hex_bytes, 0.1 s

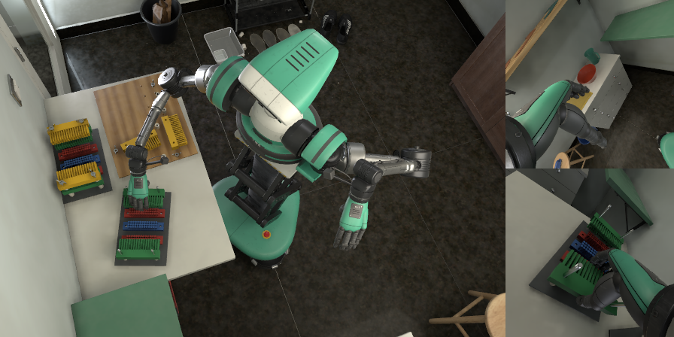R -311 1692 622, -2 100 0, 4 0 -100, 67, tips 15 6 124, 21 88 125, 4 88 125, -12 88 122, -27 85 109. L 357 1284 392, -1 100 0, 19 1 98, 96, tips 15 12 123, 21 -106 124, 4 -106 125, -13 -107 122, -28 -104 102. Base. Camera 1766, 6 91 41, 100 -7 0

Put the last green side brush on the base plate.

8008008008008008004968017F480080080080080080080080080080080080F7FF800800800800800800000800800800800800800800800800800800800800800800800800800
